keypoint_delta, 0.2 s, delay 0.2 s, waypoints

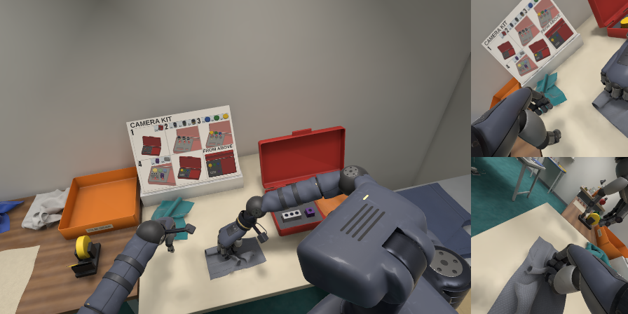R -80 962 603, -2 100 -1, -95 -2 -31, 0, tips 16 48 120, 21 59 125, 4 56 123, -13 54 122, -28 56 110. L -268 843 584, -1 100 2, 12 2 -99, 44, tips 15 -17 124, 21 -76 125, 4 -76 125, -13 -77 122, -28 -78 109. Base. Camera 977, -4 64 76, 100 7 0

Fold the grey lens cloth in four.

R499498499501500501501500501t503521489i499482493m500495498r500500500l500500500 L498500501502501504503501495t500500500m500500500r500499500l500498500 B500500500
